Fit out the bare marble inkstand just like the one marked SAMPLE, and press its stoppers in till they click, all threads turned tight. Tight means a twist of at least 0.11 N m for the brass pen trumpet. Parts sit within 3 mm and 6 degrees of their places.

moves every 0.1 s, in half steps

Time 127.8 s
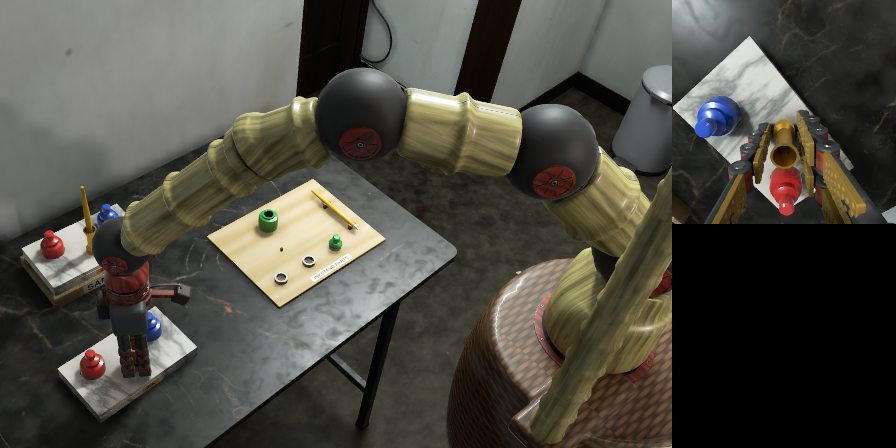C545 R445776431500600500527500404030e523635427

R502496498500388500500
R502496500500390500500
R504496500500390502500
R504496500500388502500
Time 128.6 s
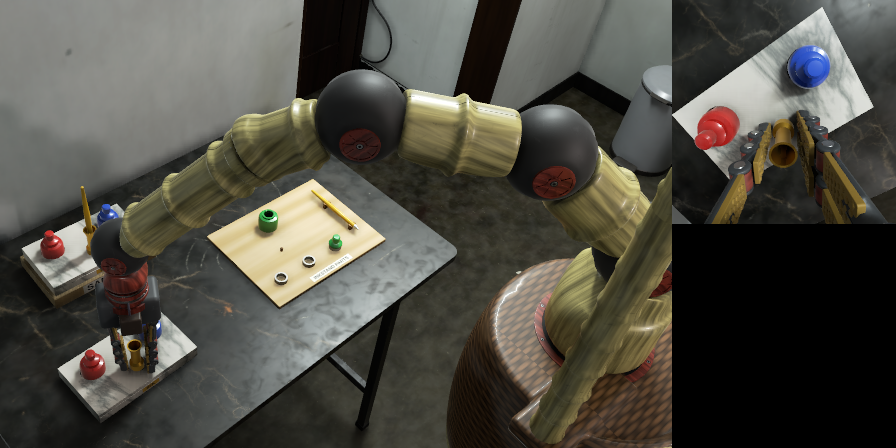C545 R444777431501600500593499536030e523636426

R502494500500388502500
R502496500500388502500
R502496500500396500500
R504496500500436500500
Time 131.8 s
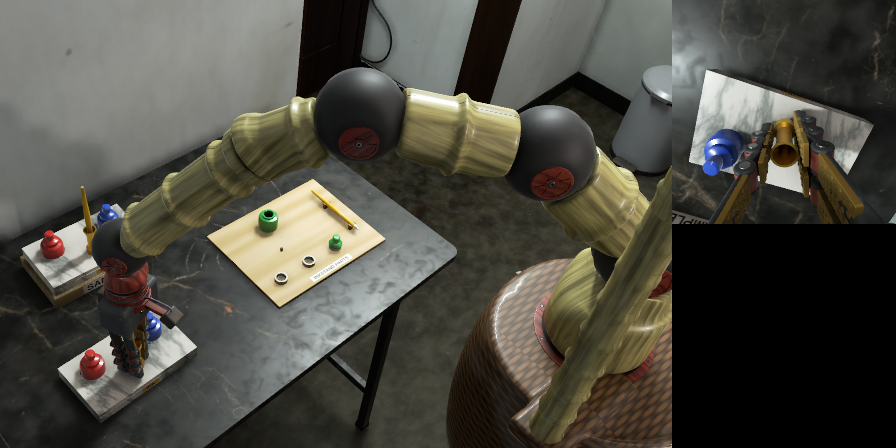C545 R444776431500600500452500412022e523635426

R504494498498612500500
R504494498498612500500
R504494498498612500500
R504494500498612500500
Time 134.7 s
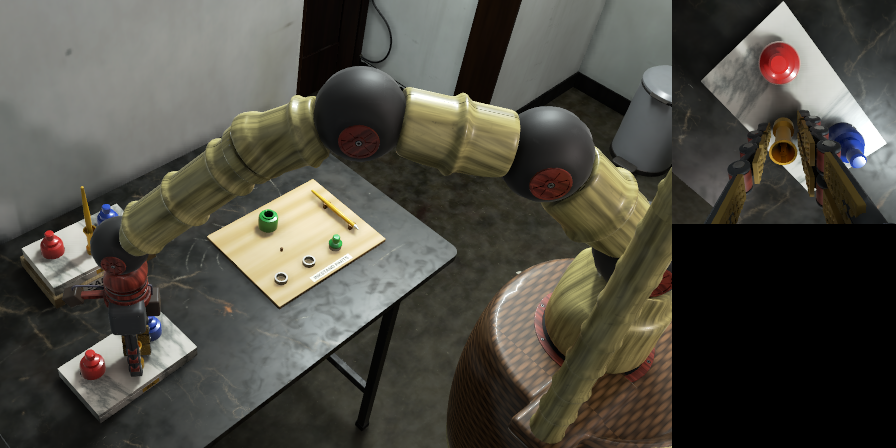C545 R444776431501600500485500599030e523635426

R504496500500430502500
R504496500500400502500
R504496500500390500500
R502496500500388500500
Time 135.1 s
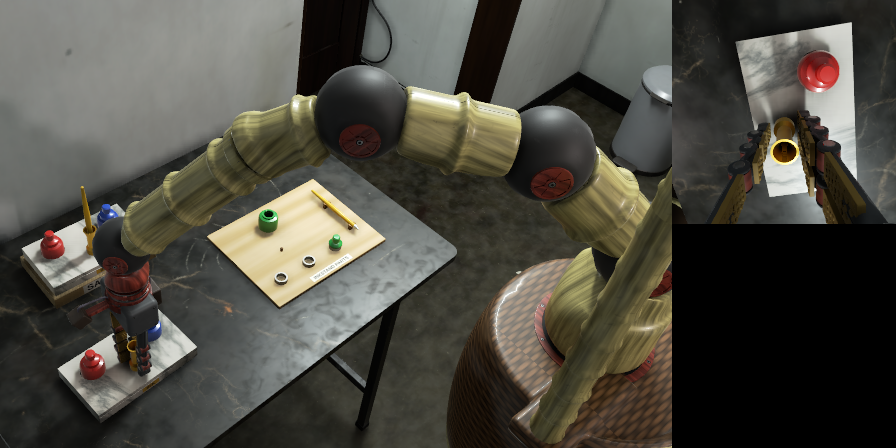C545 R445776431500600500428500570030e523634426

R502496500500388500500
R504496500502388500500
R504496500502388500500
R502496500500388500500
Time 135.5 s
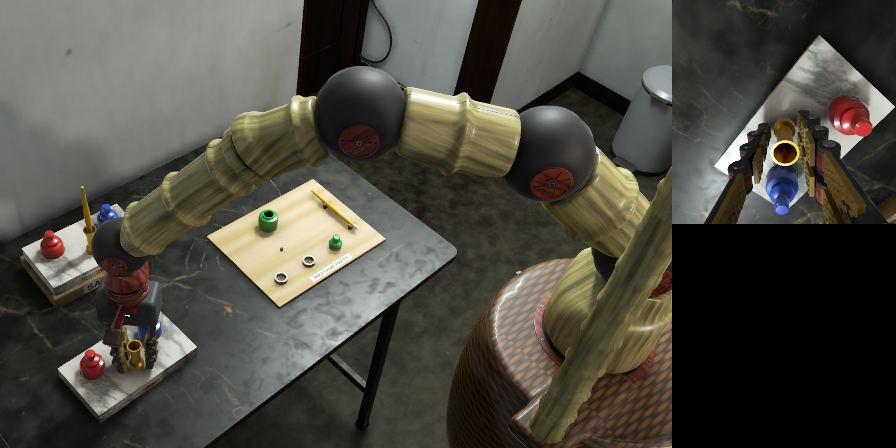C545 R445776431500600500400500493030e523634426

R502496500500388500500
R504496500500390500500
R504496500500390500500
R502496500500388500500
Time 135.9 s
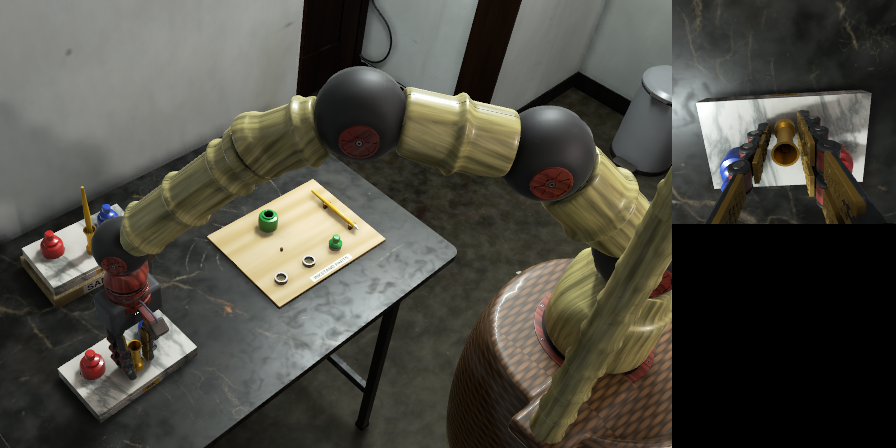C545 R445776431500600500438500422030e523635427

R502496500500388500500
R502496500500388502500
R502496500500388502500
R504494500502388500500
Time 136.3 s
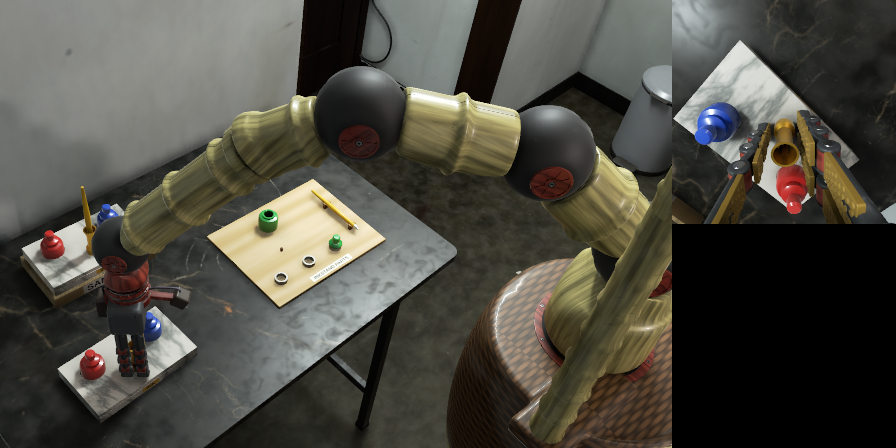C545 R444776431500600500517500401030e523635427

R504494500502388500500
R502496498500388500500
R502496500500388502500
R502496500500388502500
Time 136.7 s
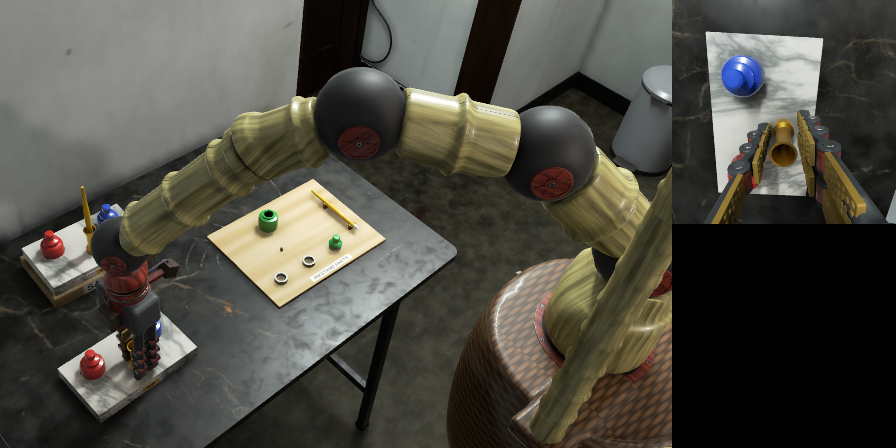C545 R444776431500600500584500446030e523635427

R502494500500388500500
R502494500502388500500
R502496500502390502500
R504496498500390500500
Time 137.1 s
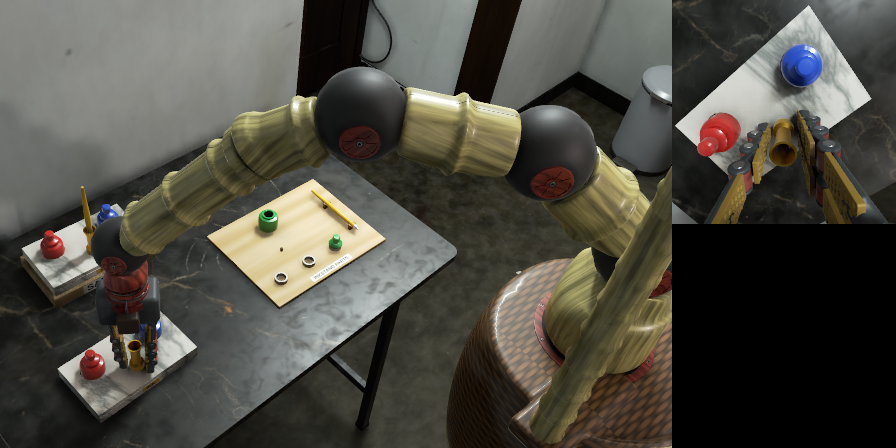C545 R444776431500600500596500526030e523635426

R504496498500388500500
R502496500500388502500
R502496500500388500500
R502494500500414500500
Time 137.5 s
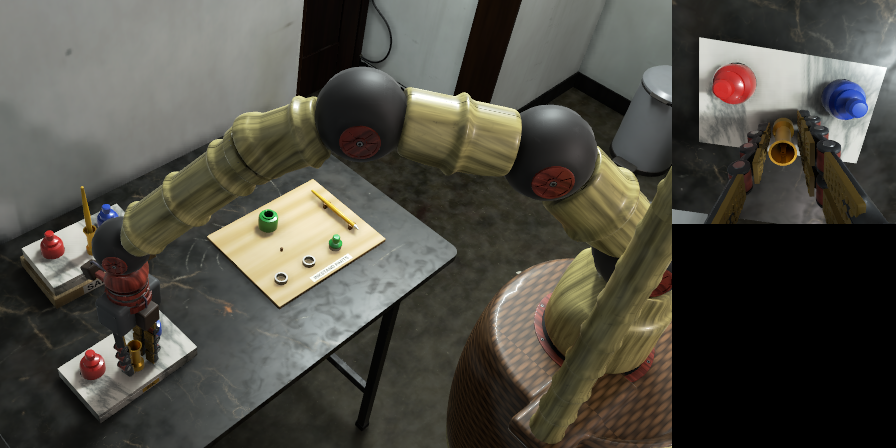C545 R445776431500600500545500589030e523635427

R502496500500458500500
hold
hold
R502494500500500502487
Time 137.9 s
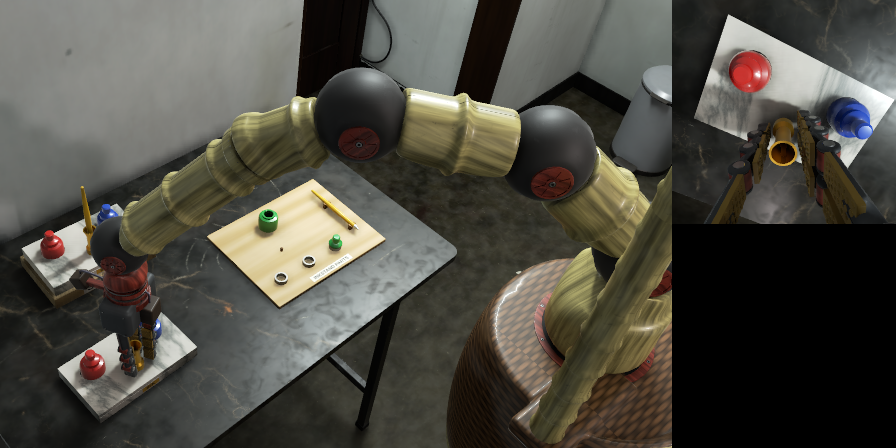C545 R444776431501600500528500596030e523635427

hold
R504496500
hold
hold
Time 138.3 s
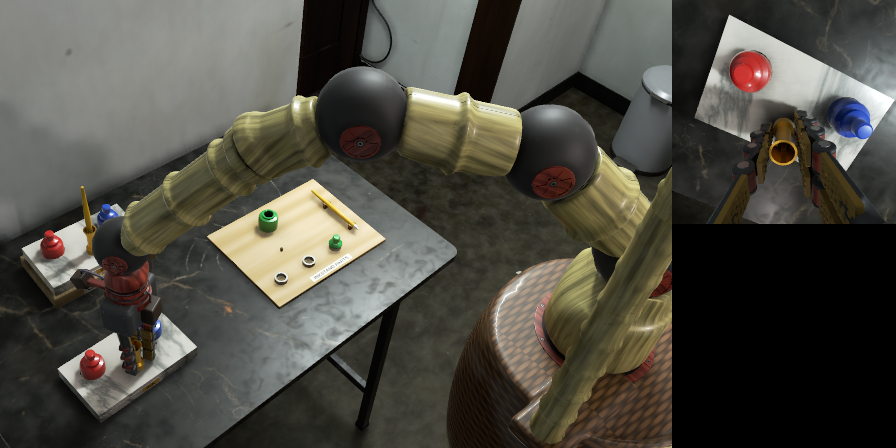C545 R444776431500600500527500596023e523635426

hold
hold
R504496500500500500492
R504496500500526500500
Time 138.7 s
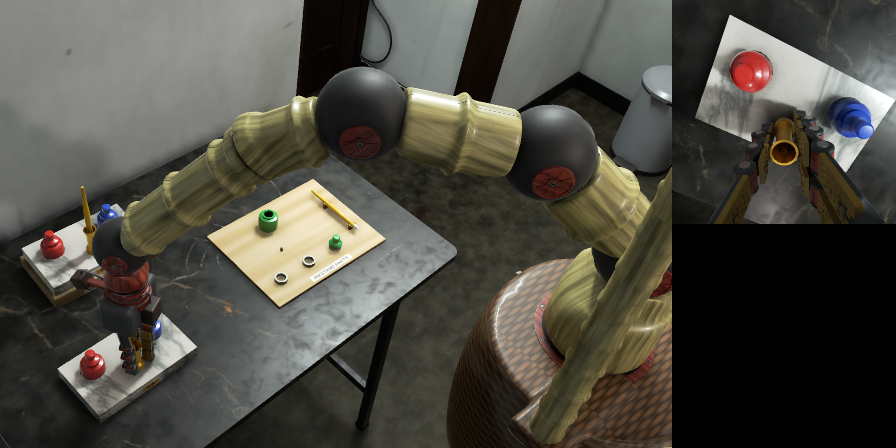C545 R444776431500600500528500596022e523635427

R504496500500570500500
R504496502500600500500
R504496502500610500504
R504496502500612500500
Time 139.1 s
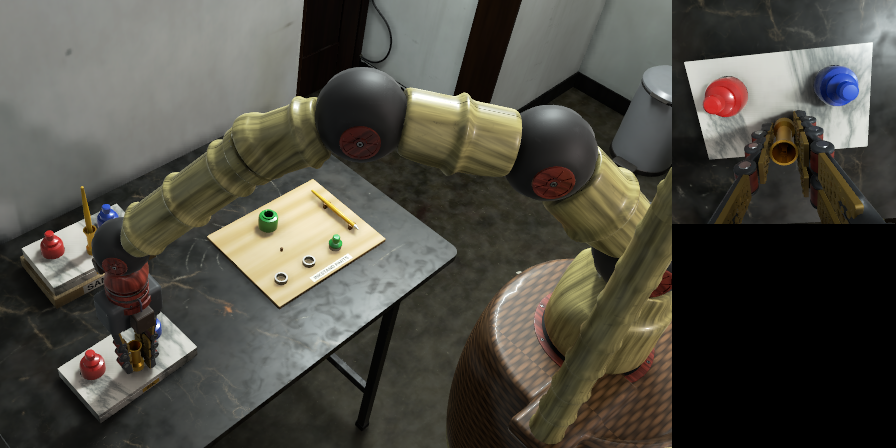C545 R444776431500600500580500560022e523635426

R504496502498612500500
R504494502498612500500
R504494502498612500500
R504494502500612500500
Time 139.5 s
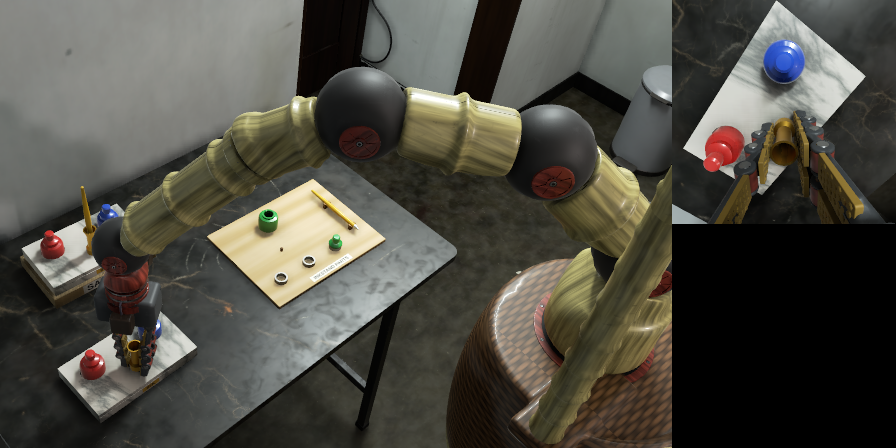C545 R444776431500600500598500481022e523635427

R504494502500612498500
R504494500500614498500
R504494500500614500500
R504494500500612500500
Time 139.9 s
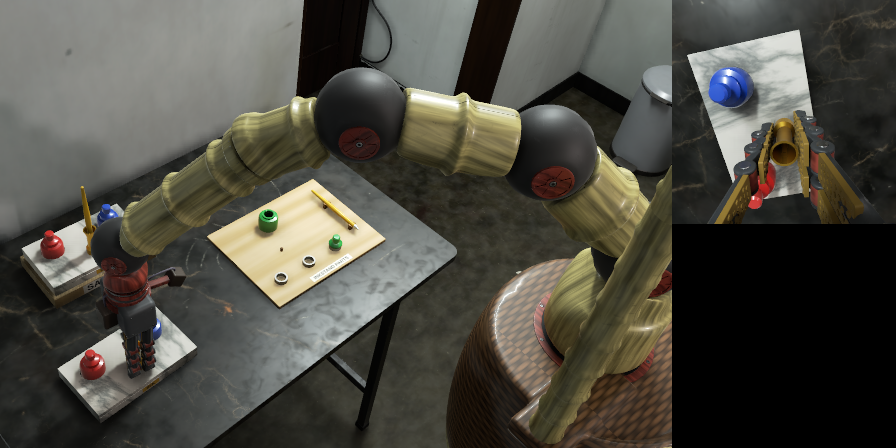C545 R444776431500600500551500414022e523635426

R504494500498612500500
R504494500498612500500
R504494500498612500500
R504494500500612500500
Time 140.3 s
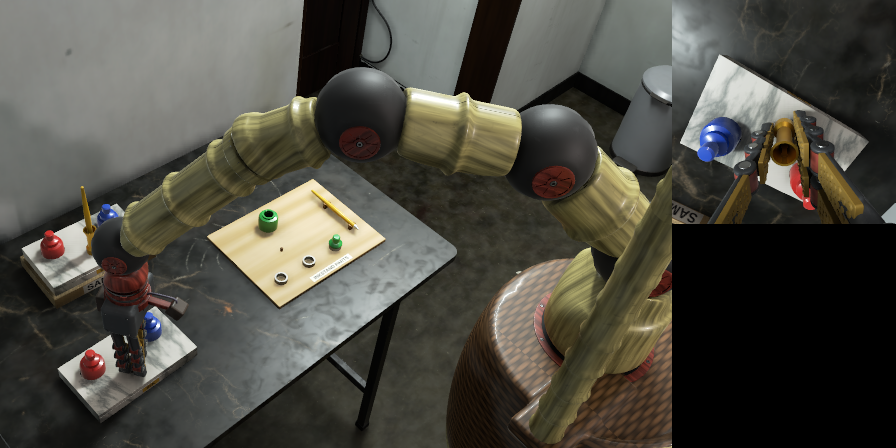C545 R444776431500600500471500404022e523635426

R504494500500612500500
R504494500498612500500
R504494500498612500500
R504494500500612500500
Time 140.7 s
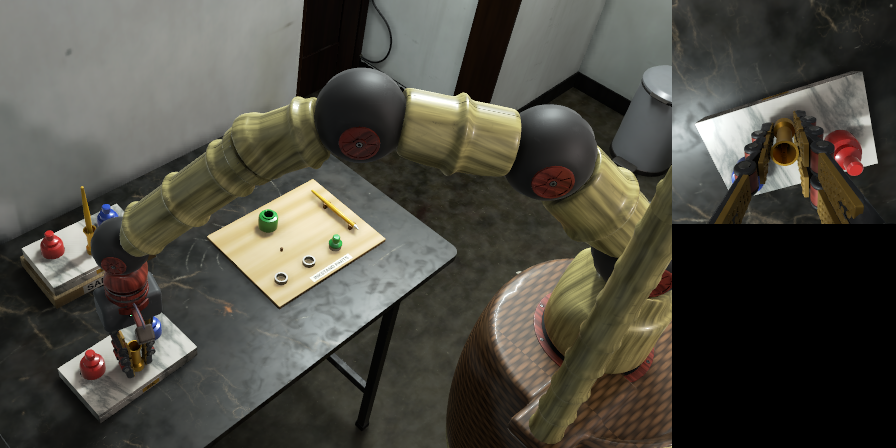C545 R444776431500600500410500457022e523635427

R504494500500612500500
R504494500500612500500
R504494500500612500500
R504494500500610500500
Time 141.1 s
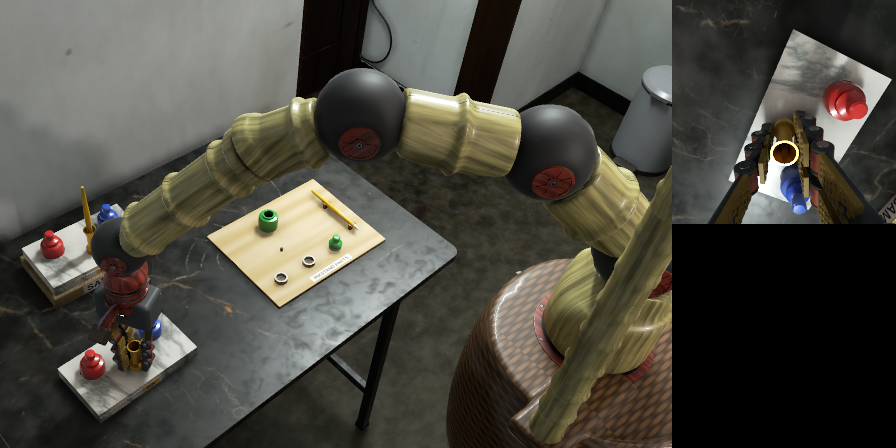C545 R444776431500600500408500539022e523635426

R504494500500612500500
R504494500500612500500
R504494500500612500500
R504494500500586500500
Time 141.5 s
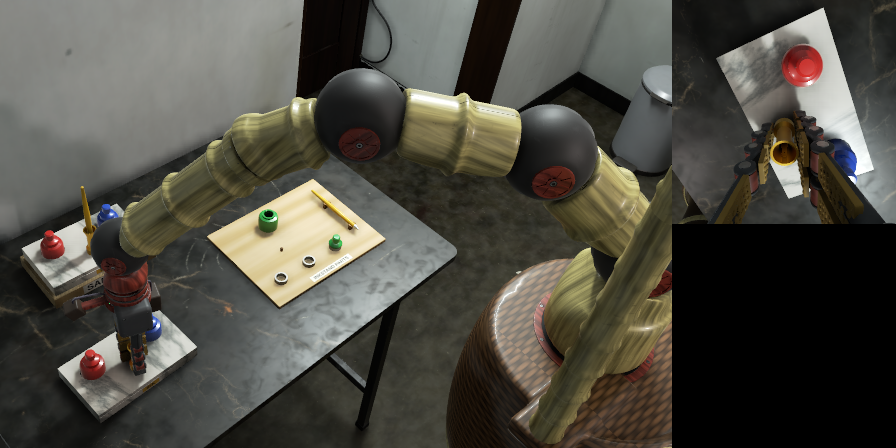C545 R444776431500600500467500594022e523635426

R504494500500542500500
Re488504502
hold
R504494502500500500500
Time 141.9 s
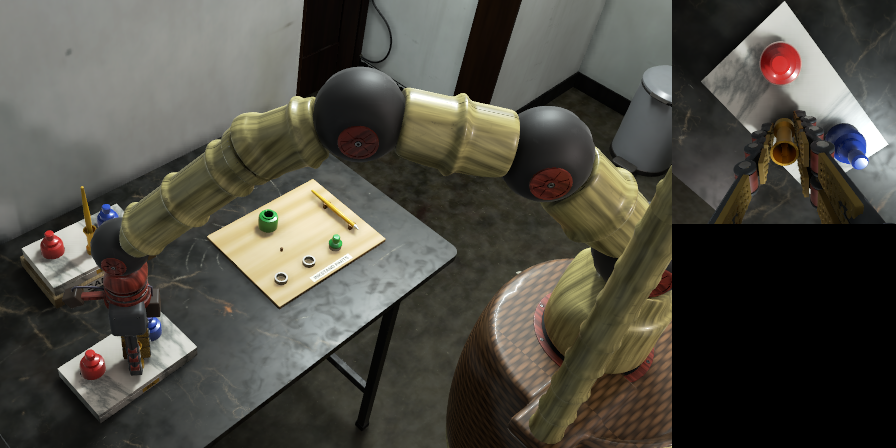C545 R444776431500600500485500599022e523634426

hold
hold
R504494500500498500510
R504494500500498500508
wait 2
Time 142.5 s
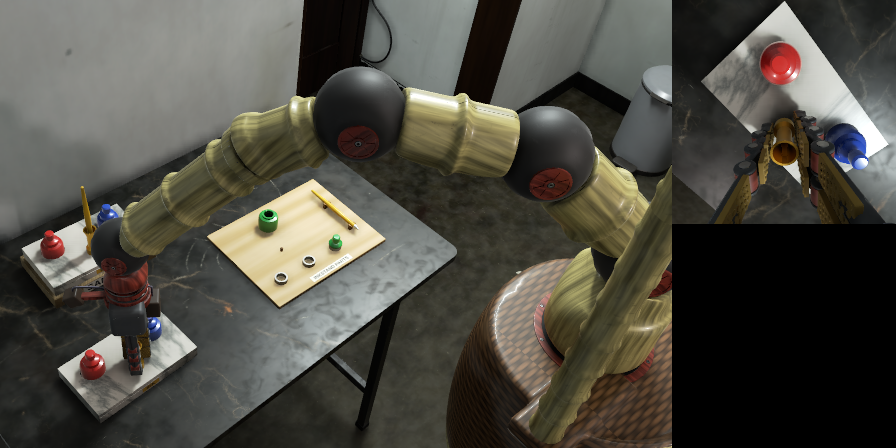C545 R444776431500600500485500599024e523634426

hold
hold
R502498500500476500500
R502496500500432500500
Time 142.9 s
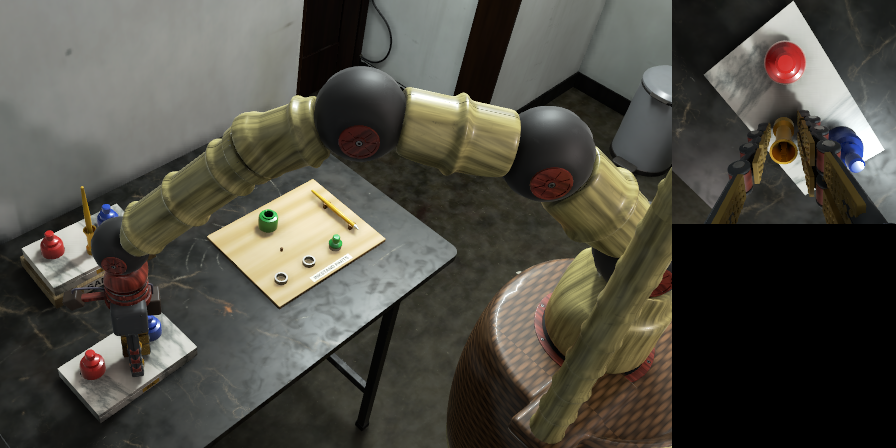C545 R444776431500600500471500596030e523635426

R502496500500400500500
R502496500500388500500
R504496500500388500500
R504496500500388502500
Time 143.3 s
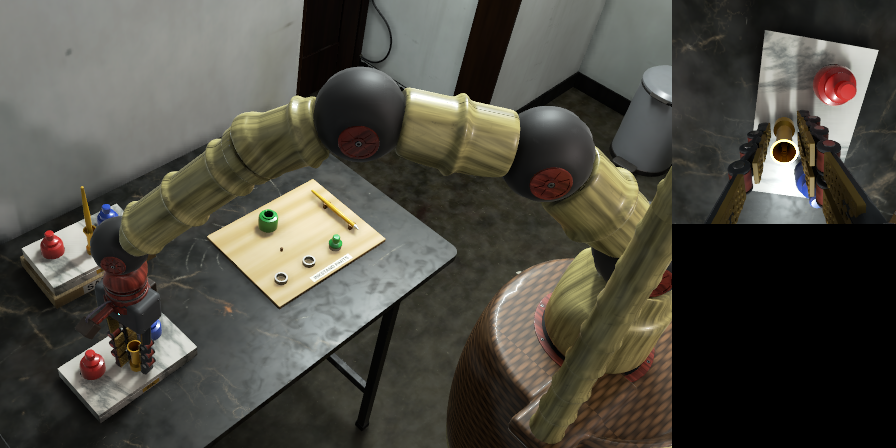C545 R444776431501600500410500544030e523635427

R502496500500388502500
R504496500500388500500
R504496500500388500500
R502496500500388500500
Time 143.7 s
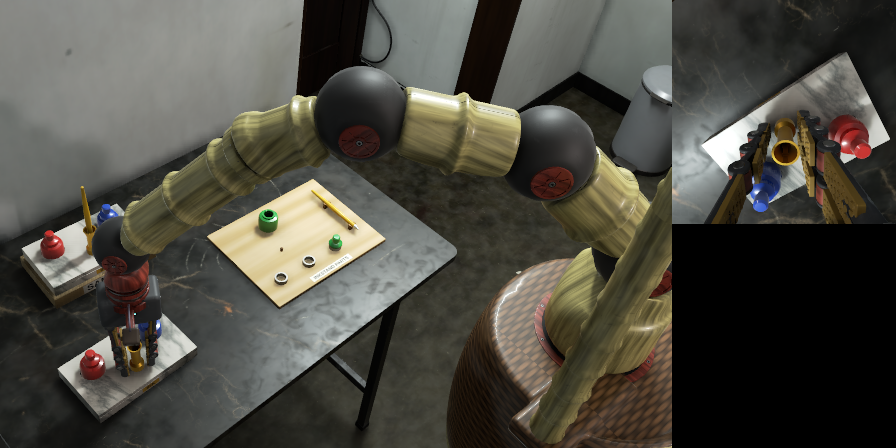C545 R445776431500600500407500463030e523635427

R502494500502388500500
R502494500502388500500
R502496498500388500500
R502496500500390500500
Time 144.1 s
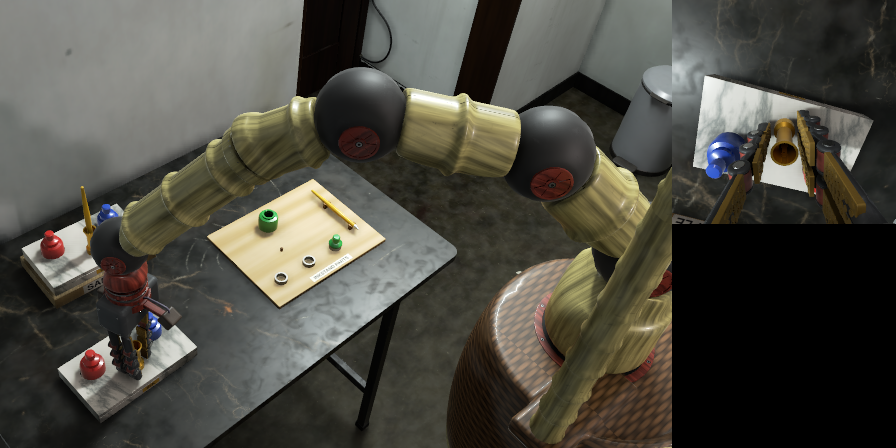C545 R444776431501600500465500406030e523635426

R502496500500390502500
R504496500500388502500
R504496500500388500500
R502494500500388500500
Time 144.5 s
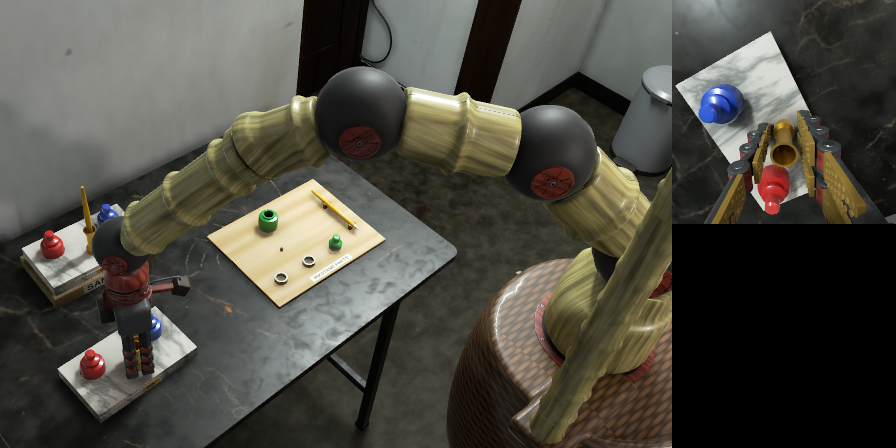C545 R445776431500600500546500411030e523635427

R502494500502388500500
R502496500502388502500
R502496498500388500500
R502496500500388500500
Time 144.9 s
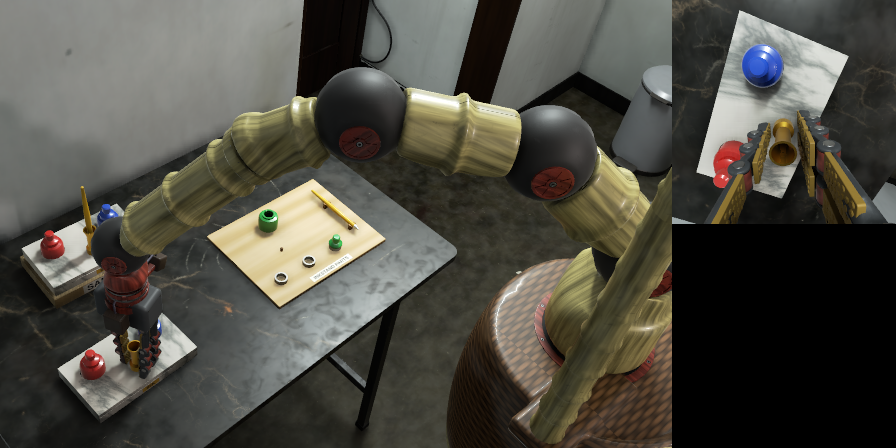C545 R444776431501600500597499475030e523635426

R502496500500388500500
R504496500500388502500
R502494500500390502500
R504494500502390500500
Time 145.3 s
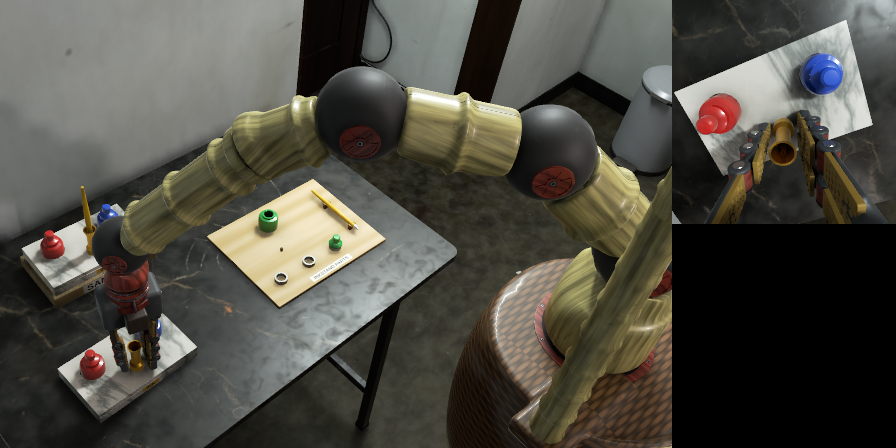C545 R444776431500600500584500555030e523635427

R502496500502388500500
R502498498500388500500
R502496500500414500500
R504494500500458500500
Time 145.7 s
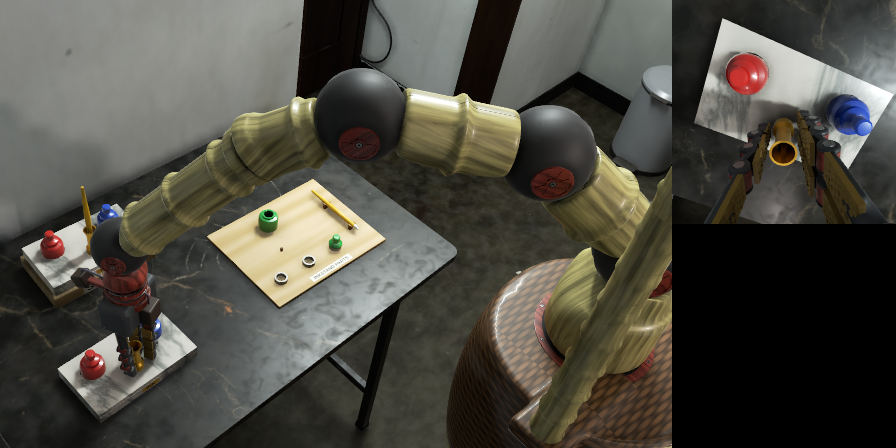C545 R444776431501600500529499596030e523635426

hold
hold
R502496500500500502487
Re486508502
hold
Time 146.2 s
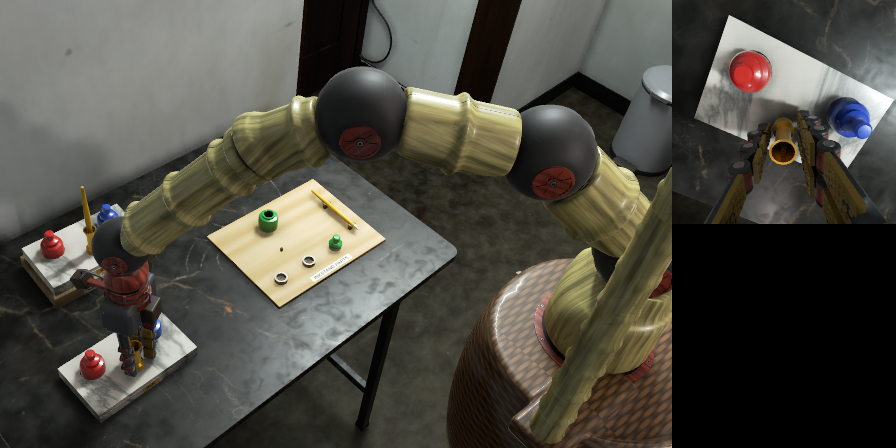C545 R444776431500600500527500596030e523634426

hold
hold
hold
hold
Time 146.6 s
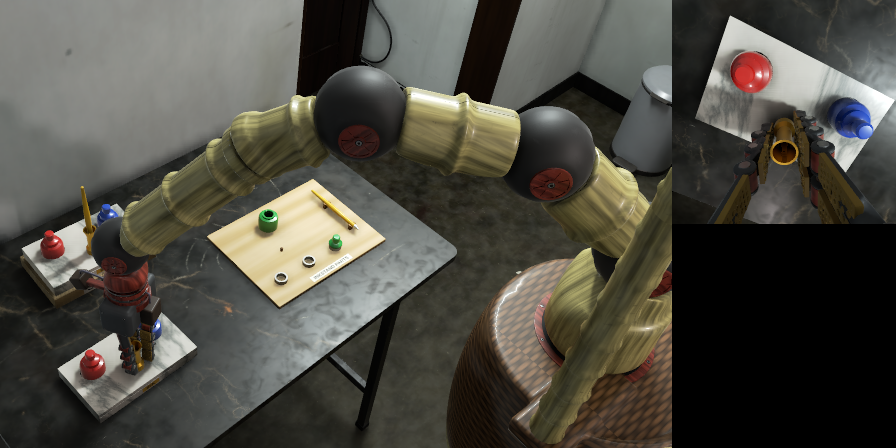C545 R444776431500600500528500596023e523634426

hold
R504496500500524500492
R504496500500570500500
R504496500500602500500
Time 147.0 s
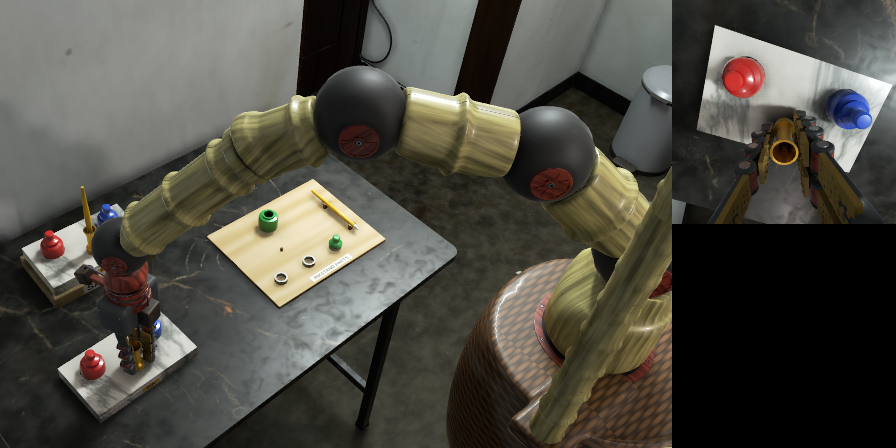C545 R444776431500600500549500587022e523634426

R504496500498610500500
R504496500498610500500
R504496500498612500500
R504496500500612500500
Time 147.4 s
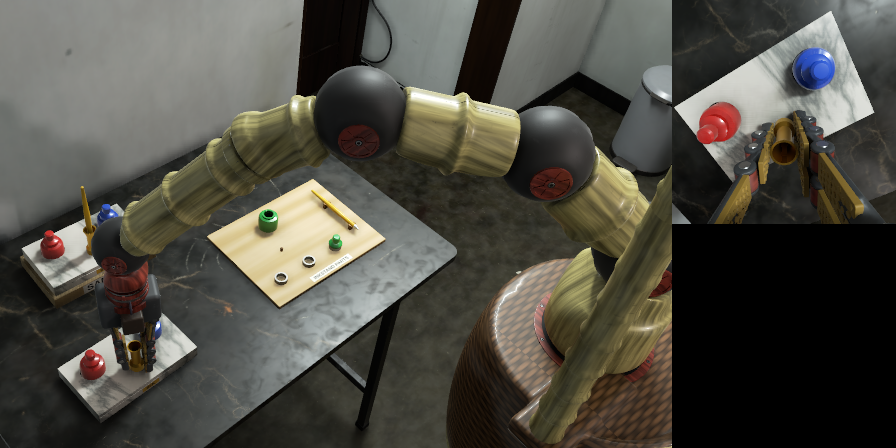C545 R444776431500600500597500522022e523634426

R504496500500612500500
R504496500498612500500
R504496500498612500500
R504496500500612500500
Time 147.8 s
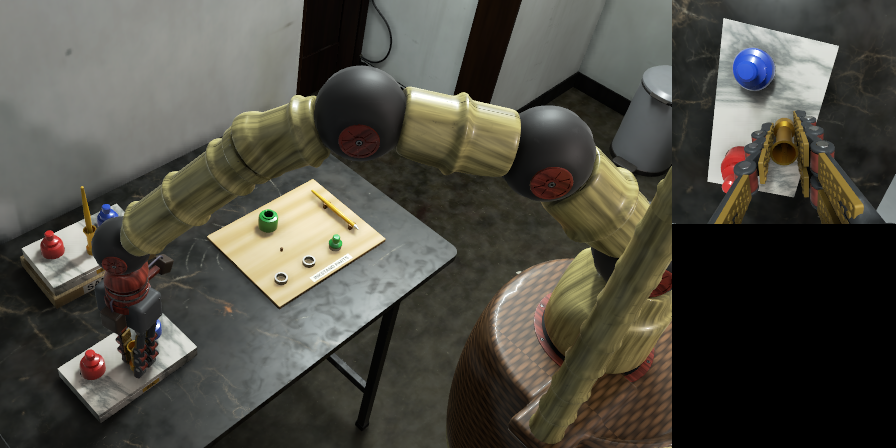C545 R444776431500600500582500443022e523634427

R504496500500612498500
R504496500498612500500
R504496500498612500500
R504496500498612500500
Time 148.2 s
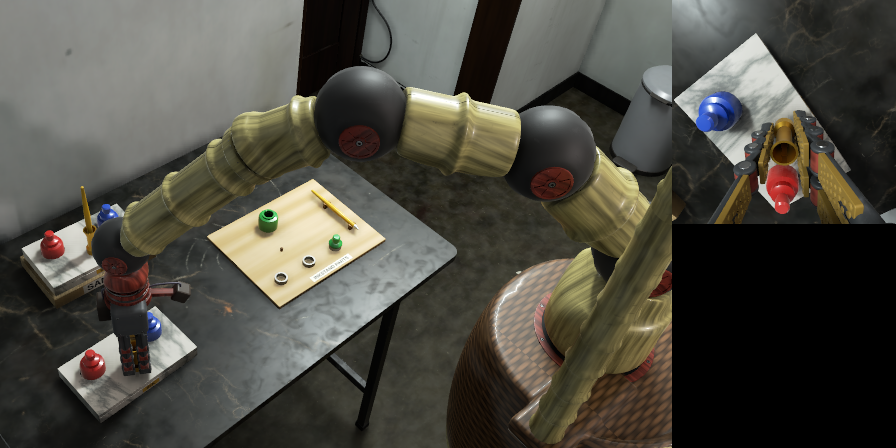C545 R444776431500600500512500401022e523634426

R504496500498612500500
R504496500498612500500
R504496500498612500500
R504494500498612500500
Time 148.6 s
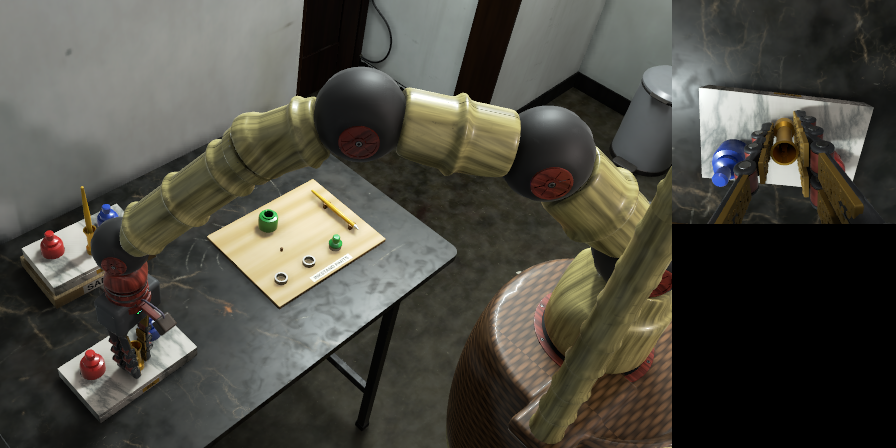C545 R444776431500600500435500424022e523635426

R504494500500612500500
R504494500500612500500
R504494500500612500500
R504494500500612500500
